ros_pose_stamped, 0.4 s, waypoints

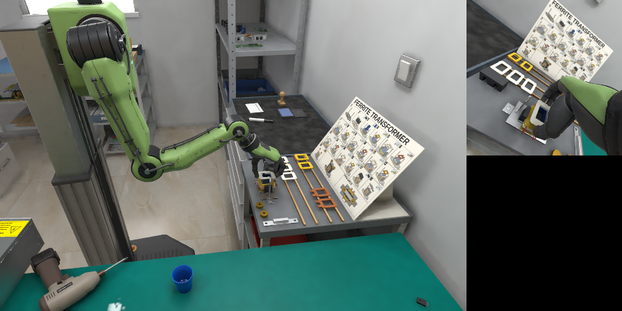R 521 -197 921, 2 -1 -100, 99 -12 2, 52, tips 15 13 124, 24 80 125, 6 80 125, -10 38 61. Base. Camera 226 -961 1519, 19 82 -54, 97 -23 -1
pose: {position: {x: 0.5210, y: -0.1973, z: 0.9210}, orientation: {x: 0.748, y: 0.663, z: 0.003, w: 0.011}}
gripper: {position: 0.0520}
thumb: {thumb_x: 0.0150, thumb_y: 0.0127, thumb_z: 0.1243}
index: {index_x: 0.0238, index_y: 0.0795, index_z: 0.1254}
middle: {middle_x: 0.0063, middle_y: 0.0799, middle_z: 0.1250}
ring: {ring_x: -0.0099, ring_y: 0.0383, ring_z: 0.0615}
base: {forward: 0.0000, left: 0.0000, turn_left: 0.000}

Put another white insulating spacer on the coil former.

pose: {position: {x: 0.5215, y: -0.1974, z: 0.9103}, orientation: {x: 0.748, y: 0.664, z: 0.004, w: 0.010}}
gripper: {position: 0.0374}
thumb: {thumb_x: 0.0160, thumb_y: 0.0213, thumb_z: 0.1236}
index: {index_x: 0.0229, index_y: 0.0751, index_z: 0.1245}
middle: {middle_x: 0.0060, middle_y: 0.0762, middle_z: 0.1243}
ring: {ring_x: -0.0099, ring_y: 0.0391, ring_z: 0.0609}
